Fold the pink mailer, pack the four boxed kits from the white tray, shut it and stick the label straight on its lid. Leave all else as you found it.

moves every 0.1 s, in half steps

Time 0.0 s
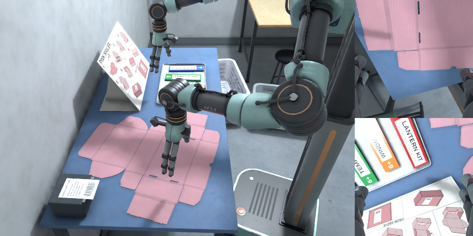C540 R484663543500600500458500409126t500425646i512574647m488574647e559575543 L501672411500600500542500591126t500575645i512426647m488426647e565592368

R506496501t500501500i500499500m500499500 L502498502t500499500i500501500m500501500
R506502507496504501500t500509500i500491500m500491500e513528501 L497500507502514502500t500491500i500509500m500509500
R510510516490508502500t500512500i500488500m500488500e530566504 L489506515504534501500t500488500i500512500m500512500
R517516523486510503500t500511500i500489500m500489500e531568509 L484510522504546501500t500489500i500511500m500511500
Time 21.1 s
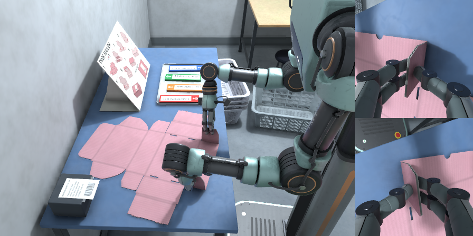C540 R533700468501588452465455418000t500491645i512508646m488508646e611646481 L514700408523589540478545414000t500508645i512491646m488491646e579646371

R512500509500492500500 L530498506500492502500
R515498511500490500500 L539498508500490500500
R517498513500490500500 L543498507500490500500
R517498513500490500500 L541498507500490500500
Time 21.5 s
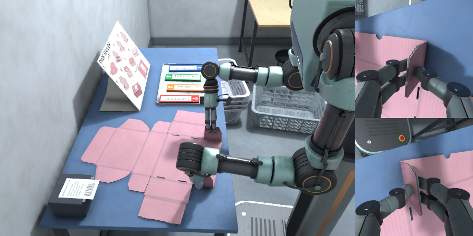C540 R536700471505588452471455415000t500491645i512508646m488508646e612646484 L522700410519589542484545412000t500508645i512491646m488491646e588647371

R515498511500490502500 L534498507500490500500
R512498509500492500500 L528500506500492500500
R510500506500494500500 L521500503
L513498503502498500500
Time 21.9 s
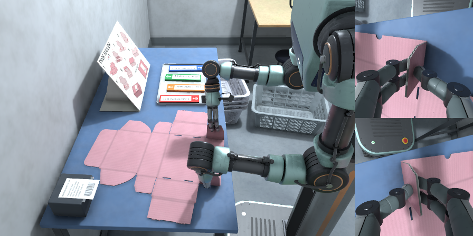C540 R538700473507588453476455414000t500491645i512508646m488508646e612646486 L527700411517589543488545411000t500508645i512491646m488491646e595646372

hold
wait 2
Rt500504499i500497499m500497499 Lt500496499i500503499m500503499
R502498500t500501500i500499500m500499500 Lt500501500i500501500m500501500
Rt500498500i500502500m500502500 Lt500501500i500498500m500498500
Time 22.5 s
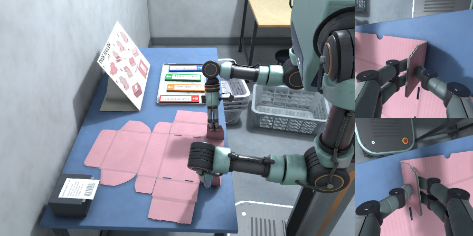C540 R538700473507588453476455414000t500491646i512508647m488508647e613646486 L527700411517589543488545412001t500508646i512490647m488490647e595646372

Rt500497500i500503500m500503500 Lt500502500i500497500m500497500
Rt500496500i500504500m500504500 Lt500503500i500496500m500496500
Rt500492500i500508500m500508500 Lt500509500i500492500m500492500
Rt500491500i500510500m500510500 Lt500511500i500492500m500492500
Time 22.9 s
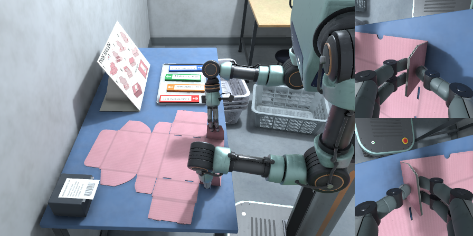C540 R538700473507588453476455414009t500486646i512512647m488513647e613646486 L527700411517589543488545412009t500513646i512486647m488486647e595646372

hold
Rt500496500
Li500498500m500498500
Rt500499500
hold
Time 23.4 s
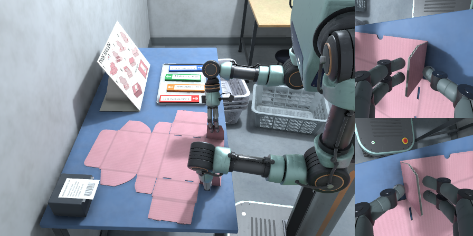C540 R538700473507588453476455414025t500479646i512520647m488521647e613646486 L527700411517589543488545412024t500521646i512480647m488480647e596646372

R486498503 L486498503
R459496507 L459496507
R436496515 L436496508
R429498520500500502500 L426498507
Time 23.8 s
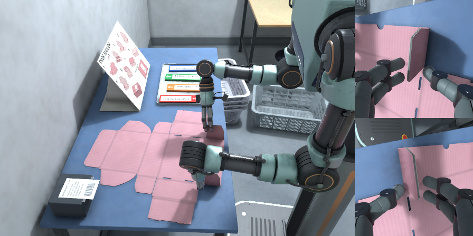C540 R531700474507588453476455414025t500479646i512520647m488521647e605647488 L520700412517588543488545412025t500521646i512480647m488479647e588647373

R426500527501500504500 L420500502498500502500
R424502536502500508500 L417500494499500504500
R422502546502500510500 L413502487502498508500
R422504553503500512500 L407506480502498508500
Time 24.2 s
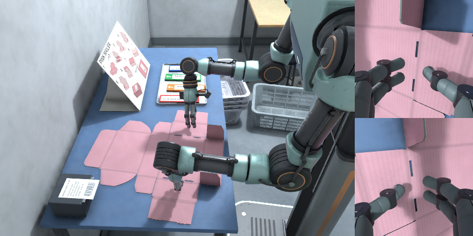C540 R514701482503588453478455413025t500479646i512520647m488521647e590645495 L501700412515589543487545412025t500521646i512479647m488479647e571645373

R420508555503500514500 L405508478502500508500
R420510553501500514500 L405510478502500508500
R420512553503502512500 L405512480500500508500
R421518549503502512500 L406516482500500508500
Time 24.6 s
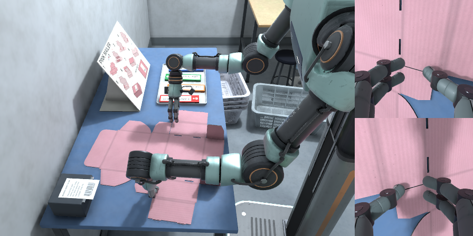C540 R495703494496589454482454413025t500479646i512520647m488521647e575639503 L480703407511589544485546412025t500521646i512479647m488479647e552639371

R440516536502500510500 L430514489
R475506516 L472506494
R498498502 L500500498
hold
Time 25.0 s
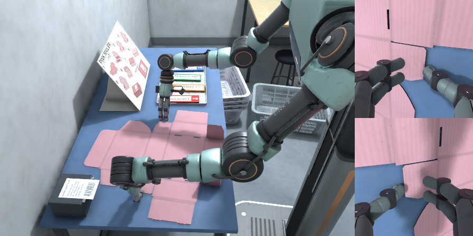C540 R487706498492589455484454413025t500479646i512520647m488521647e567634506 L470706406509589544484545412025t500521646i512479647m488479647e542633372

L504496501500500502500
L502498500500500502500
hold
hold
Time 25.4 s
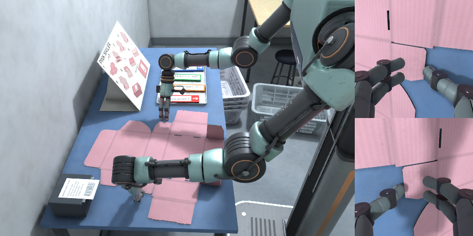C540 R487706498492589455484454412025t500479646i512520647m488521647e567634506 L470705406508589545484545412025t500521646i512479647m488479647e543633372

hold
hold
L504498499
hold
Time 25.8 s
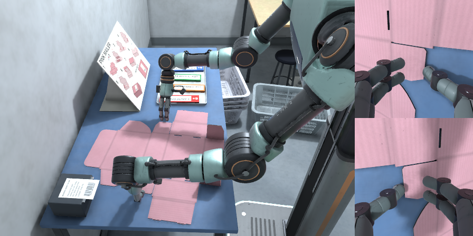C540 R487705498492589455484454412025t500479646i512520647m488521647e567634506 L470705406508589545484545412025t500521646i512479647m488479647e543633372

hold
R502508500 L502508500
R502516500 L504518499
R502518498 L504518499
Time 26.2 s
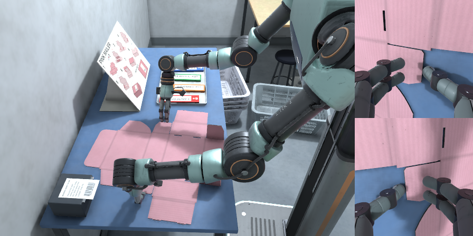C540 R487708498492589455484454412025t500479646i512520647m488521647e567634506 L471708405509589545484545412025t500521646i512479647m488479647e542633372

R502512498 L502512502
R500506492 L502506510
R498502484 L504502518
R499502478 L507502521t500502500
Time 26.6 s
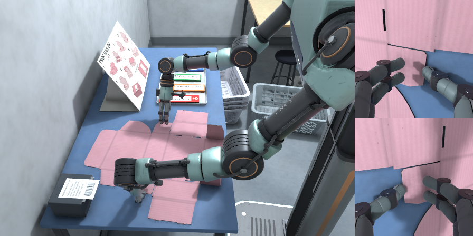C540 R487709496492589455484454412024t500480645i512520647m488521647e566633505 L471709408508589545484545412023t500520645i512479647m488479647e541633373

R499502478t500498501 L507502521
R500502484 L506502517
R501502485 L505502515t500501501
R501500487 L505500511
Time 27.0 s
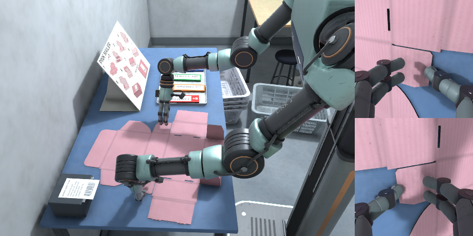C540 R486708495492590456484455412027t500476646i512520647m488521647e566634503 L471709409508590544484544412027t500524645i512479647m488479647e542633375

R501496487 L505496511t500498501
R502494489t500502500 L506492509t500497500
R502488491t500504499 L506488507
R502480491t500506499 L506480507t500494499
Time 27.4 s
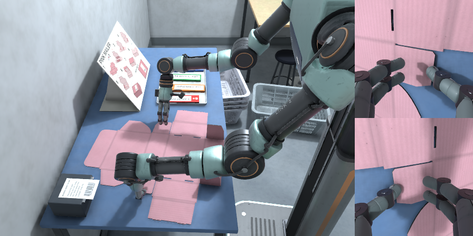C540 R486707494492589456484455412030t500473647i512520647m488521647e566634503 L471707410508590544484545412030t500527647i512479647m488479647e543634375

R504474489t500507498 L506474509t500493499
R501466485t500508498 L507468515t500492498
R499460480t500509498 L507460521t500491498
R497460470t500510498 L507458531t500489497
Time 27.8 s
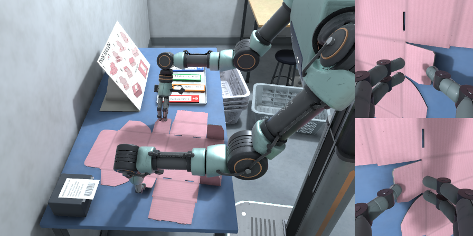C540 R486700492492590456484456412029t500474646i512520647m488521647e568635502 L472700412508590543484544412029t500526647i512479647m488479647e545635375

R495462460t500511497 L509462539t500489497
R493468452492500502500t500511497 L511468549508500498500t500489497
R493478444486500501500t500511497 L512478555514500497500t500489497
R493494440482500502500 L513492559518500496500
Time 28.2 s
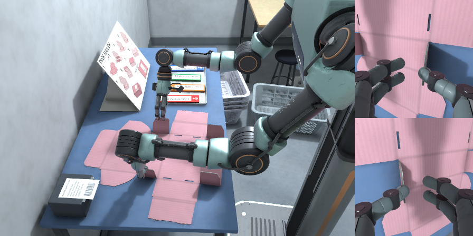C540 R484692483491587452484451414017t500487642i512520647m488521647e568636498 L473693421508587548484549414016t500513642i512479647m488479647e546635379

R492504444480500502500t500500501 L512504555520500496500t500500501
R492510448480500502500t500495503 L512510553520500496500t500505503
R493516452480500504500t500492504 L511516549520500496500t500508504
R496526456482500504500t500490504 L512526542520500496500t500510504
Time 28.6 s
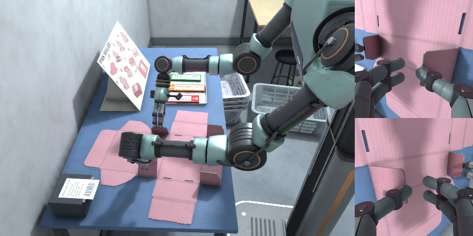C540 R482695471489579440486439422015t500489642i512520647m488521647e567635495 L475695432511579560486561422015t500511643i512479647m488479647e546635382

R496536464482500504500t500488504 L510534535518500498500t500512504
R498542472484500502500t500487504 L508542527516500498500t500513504
R497536478484500504500t500491502 L505538523516500498500t500508502
R501534485486500503500 L505536515512500497500
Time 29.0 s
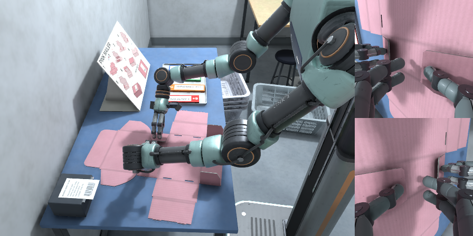C540 R481703465488571431487430430027t500476646i512520647m488521647e563633495 L476704438513571569487570430027t500523646i512479647m488479647e543633383

R503528493490500502500 L504528507508500498500
R503518495t500498500 L505516503506500499500
R503508495498500500500t500497501 L506506501t500503501
R503478495 L504478501502500500500t500505501
